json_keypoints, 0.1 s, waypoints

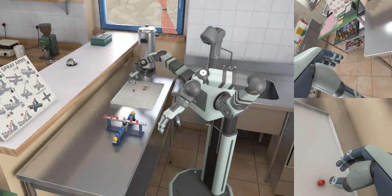R 260 -728 89, 1 1 -100, 99 -14 1, 22, tips 13 22 105, 20 56 105, 5 56 105, -8 34 56. L 493 265 355, 0 0 -100, -100 0 0, 81, tips 13 10 103, 18 -89 104, 3 -89 105, -11 -90 102. Base. Camera 975 1039 1005, -38 -79 -49, -90 43 0
{"right": {"points": [258.9, -729.3, 209.2, 239.2, -725.5, 89.1, 280.5, -731.3, 89.3], "thumb": [12.9, 22.0, 104.9], "index": [20.0, 56.3, 105.3], "middle": [5.3, 56.4, 105.4], "ring": [-8.4, 34.0, 55.7]}, "left": {"points": [493.7, 265.5, 475.0, 443.2, 265.5, 355.1, 543.8, 265.5, 354.9], "thumb": [12.6, 10.3, 103.3], "index": [17.8, -89.0, 104.3], "middle": [3.4, -89.5, 105.3], "ring": [-10.6, -90.1, 102.1]}, "base": [0.0, 0.0, 0.000]}

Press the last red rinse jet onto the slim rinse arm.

{"right": {"points": [252.6, -745.1, 187.2, 233.2, -741.8, 66.9, 274.6, -749.2, 67.4], "thumb": [13.0, 22.0, 104.9], "index": [20.1, 56.7, 104.5], "middle": [5.3, 56.5, 105.4], "ring": [-8.4, 34.3, 55.5]}, "left": {"points": [493.6, 267.1, 474.5, 443.2, 267.0, 354.6, 543.8, 267.0, 354.5]}, "base": [-0.1, 0.4, 0.000]}
